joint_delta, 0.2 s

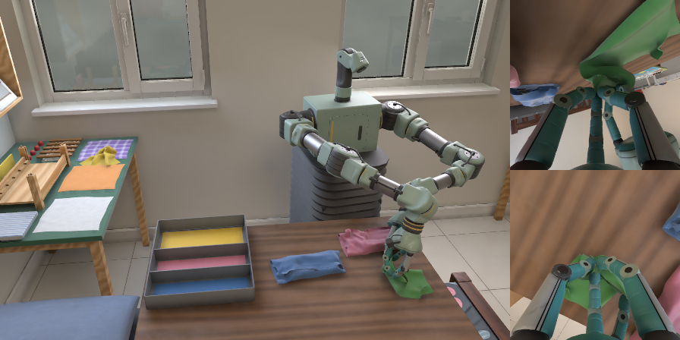R joints 92 -6 -109 34 -122 103 15, 672 -69 67, 13 -28 -95, -98 11 -16, 3, tips 0 -7 147, 8 6 147, -10 5 145. L joints 76 27 -90 102 -148 49 130, 593 -44 71, 51 -59 -62, 65 74 -16, 3, tips 0 13 147, 7 -3 147, -8 -1 147. Torso joints 239. Base. Camera 1580 -696 973, -86 18 -47, 22 98 -2

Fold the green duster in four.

R499496498506493491514524t500525482i468480473m526485479 L488512509499508477498497t500488494i484509489m517507489
